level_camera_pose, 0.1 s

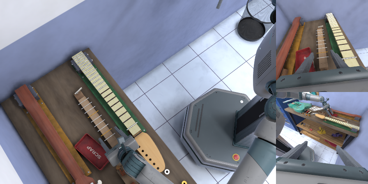R 293 1038 837, -30 67 -68, -87 9 48, 128. L -123 1249 282, -45 67 59, 79 0 61, 73. Base. Camera 1318, 0 93 36, 100 0 0
R573760459470567432413509548128 L469812320455567559579500561073 B500500500

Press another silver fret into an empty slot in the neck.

L469814321455567559579500561073
